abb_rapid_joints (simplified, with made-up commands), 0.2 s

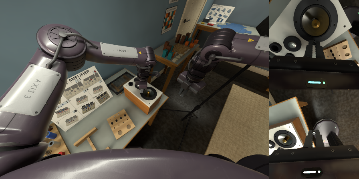R joints 132 56 -127 117 -80 19 21, 426 -271 1092, 0 0 -100, -83 -56 0, 8. L joints 108 -5 -120 73 -64 26 79, 515 -51 1004, 0 0 -100, -100 0 0, 8. Torso joints 803. Base. Head 0 52. Camera 132 -3 1507, 61 0 -79, 0 -100 0
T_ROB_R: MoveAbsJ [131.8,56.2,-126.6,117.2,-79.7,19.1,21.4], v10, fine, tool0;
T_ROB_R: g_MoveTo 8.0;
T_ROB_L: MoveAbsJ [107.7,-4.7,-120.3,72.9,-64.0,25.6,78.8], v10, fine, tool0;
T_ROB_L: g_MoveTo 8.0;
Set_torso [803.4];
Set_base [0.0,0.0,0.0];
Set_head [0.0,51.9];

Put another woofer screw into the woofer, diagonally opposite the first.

T_ROB_R: g_MoveTo 0.0;
T_ROB_L: MoveAbsJ [107.1,-4.8,-120.5,72.9,-63.7,25.0,78.9], v40, fine, tool0;
T_ROB_L: g_MoveTo 0.0;
Set_base [-0.1,0.0,0.0];
Set_head [-0.2,51.8];
